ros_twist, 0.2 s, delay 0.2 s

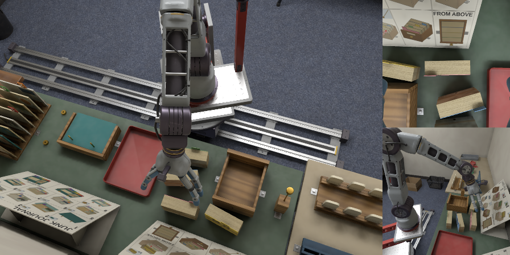R 819 -132 262, 43 -21 -88, -43 -90 0, 126, tips 18 -80 143, 18 81 143, -18 81 143, -18 -81 143. Base. Camera 1104 -29 1197, -46 -2 -89, 13 99 -9

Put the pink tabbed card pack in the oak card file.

twist: {linear: {x: 0.000, y: 0.000, z: -0.090}, angular: {x: 0.00, y: 0.00, z: 0.00}}
gripper: {position: 0.126}
thumb: {thumb_x: 0.000, thumb_y: 0.000, thumb_z: 0.000}
index: {index_x: 0.000, index_y: 0.000, index_z: 0.000}
middle: {middle_x: 0.000, middle_y: 0.000, middle_z: 0.000}
ring: {ring_x: 0.000, ring_y: 0.000, ring_z: 0.000}
cmd_vel: {linear: {x: 0.000, y: 0.000}, angular: {z: 0.00}}
